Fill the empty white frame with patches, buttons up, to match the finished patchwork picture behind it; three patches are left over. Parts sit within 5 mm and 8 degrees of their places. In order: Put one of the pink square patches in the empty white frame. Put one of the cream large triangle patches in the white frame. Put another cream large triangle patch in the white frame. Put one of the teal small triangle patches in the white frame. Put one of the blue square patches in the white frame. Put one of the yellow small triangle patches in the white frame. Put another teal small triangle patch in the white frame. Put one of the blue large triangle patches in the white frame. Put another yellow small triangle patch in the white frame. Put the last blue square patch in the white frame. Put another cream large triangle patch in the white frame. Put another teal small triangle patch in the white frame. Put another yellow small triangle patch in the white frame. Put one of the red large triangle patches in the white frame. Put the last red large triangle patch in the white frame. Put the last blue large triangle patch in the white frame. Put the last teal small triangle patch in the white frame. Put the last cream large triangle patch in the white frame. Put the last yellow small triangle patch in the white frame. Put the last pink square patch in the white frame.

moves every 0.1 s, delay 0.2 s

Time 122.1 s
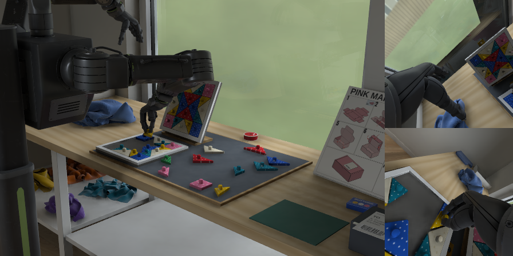C517 R458641697500600500427500568006t512529605i520547606m505548606r491535548l482534544e501571618 L441567734500600500430500429080t513510603i518411604m503410605r489410602l476412586e348527718

R500499498
hold
R500502498
R500509498
R500514498500499500500
R500515498
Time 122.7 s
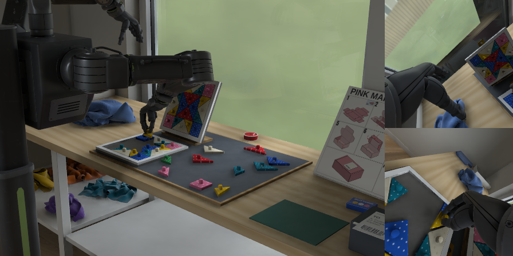C517 R458642697500600501427499569006t512529605i520547606m505548606r491535548l482534544e501571618 L441567734500600500430500429080t513510603i518411604m503410605r489410602l476412586e348528718

R500512500
R502508503
R502504505e496503505
R502502504i498494498m500497499
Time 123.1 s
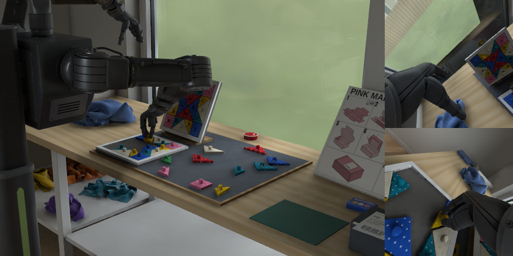C517 R458647697500600500427499568006t512529605i520547606m505548606r491535548l482534544e500575618 L441567734500600500430500429080t513510603i518411604m503410605r489410602l476412586e348528718

R501500503
hold
hold
hold
